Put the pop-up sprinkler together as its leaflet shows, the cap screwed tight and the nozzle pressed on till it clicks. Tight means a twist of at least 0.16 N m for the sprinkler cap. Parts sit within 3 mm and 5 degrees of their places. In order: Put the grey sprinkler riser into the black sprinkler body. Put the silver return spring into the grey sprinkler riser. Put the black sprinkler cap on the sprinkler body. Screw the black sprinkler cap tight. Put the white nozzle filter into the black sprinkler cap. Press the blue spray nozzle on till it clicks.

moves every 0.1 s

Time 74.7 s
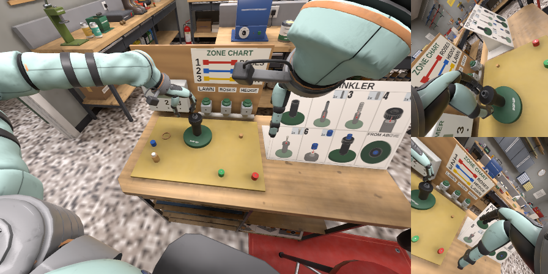C550 R533552308500600500534500594081t513490603i518589604m503590605e594500258 L478585353500600500412500452038t513486604i517435605m503435605e395527304

L475519482500482500500t500496500m500502500
L476520482500482501500t501487498i500507499m500504499
L476520482499482501500t500499500i500501500m500501500
L476519483499482500500t500493498i500505499m500504499
L476519483500482500500t499504501i500497501m500499501
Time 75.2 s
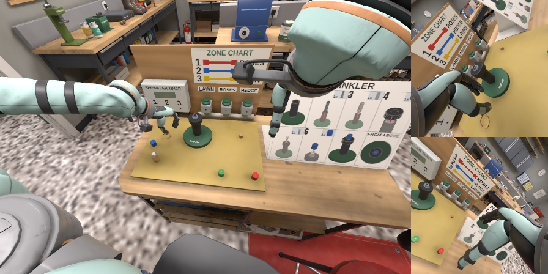C550 R533552308500600500534500594081t513490603i518589604m503590605e594500258 L464596344500600500434500425026t513479604i517441605m503439605e385528293

L476520482500482500500
L476520482500482500500
L476519483500484501500
L477519483500488501500
L481516485500493500500
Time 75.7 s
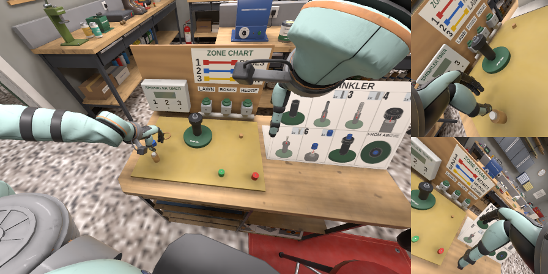C550 R533552308500600500534500594081t513490603i518589604m503590605e594500258 L449609334500600500463500407031t512482605i517439606m503439606e381529286

L487510489
L493504494
hold
hold
L501499499
